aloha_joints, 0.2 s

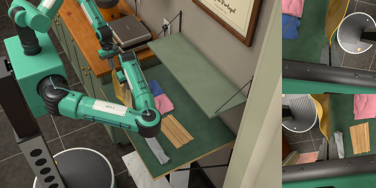R joints 84 46 -82 128 90 -89 -9, 442 -140 323, 0 12 -99, 100 0 0, 2. L joints 122 31 -132 127 103 -38 -9, 438 77 291, 0 -30 -95, -100 -1 0, 2. Torso joints 764. Base. Camera 25 -1251 1504, 28 63 -72, 89 -45 -5
[2.122, 0.537, -2.300, 2.212, 1.798, -0.669, -0.155, 0.02, 1.468, 0.808, -1.433, 2.228, 1.568, -1.546, -0.156, 0.02, 0.764, 0.000, 0.000, 0.000]

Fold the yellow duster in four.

[2.099, 0.522, -2.246, 2.202, 1.777, -0.793, -0.113, 0.02, 1.432, 0.816, -1.453, 2.231, 1.528, -1.514, -0.163, 0.02, 0.765, 0.000, 0.000, 0.000]
